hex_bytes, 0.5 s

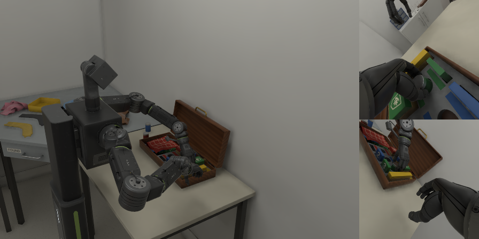R 68 901 1291, 11 98 18, 52 -21 83, 43, tips 12 12 104, 18 67 105, 3 68 105, -11 68 102, -24 69 92. L 47 989 1546, 1 100 0, -45 0 89, 35, tips 12 -18 104, 18 -65 105, 3 -65 105, -10 -59 102, -23 -61 92. Base. Camera 1048, 1 42 91, 100 -2 0

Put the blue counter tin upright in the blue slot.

80080080080080080075480080080080080080080080080080080080080080080080080080080080080079C80A8558018007EF8008037DC8017FF78E8017FE796801800800800
